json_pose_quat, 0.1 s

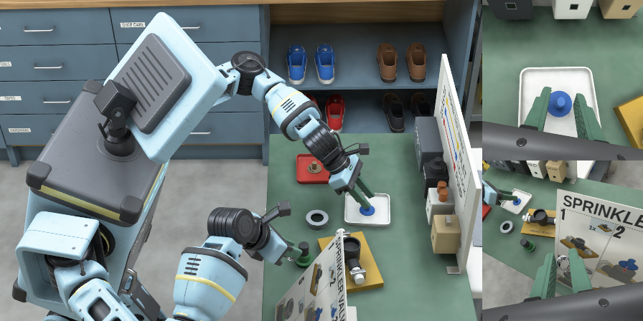R 473 -93 269, 47 48 -74, 71 -70 0, 18. L 596 324 48, 63 -9 -77, -15 -99 -1, 32. Base. Camera 699 -1218 1501, -21 73 -65, 97 23 -5
{"right": {"position": [0.473, -0.093, 0.269], "rotation": [0.142, -0.860, -0.360, -0.334], "gripper": 0.018}, "left": {"position": [0.596, 0.324, 0.048], "rotation": [0.022, 0.939, -0.071, 0.337], "gripper": 0.032}, "base": [0.000, 0.000, 0.000]}

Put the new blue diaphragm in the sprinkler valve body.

{"right": {"gripper": 0.000}, "left": {"position": [0.598, 0.323, 0.036], "rotation": [0.022, 0.938, -0.071, 0.338]}}
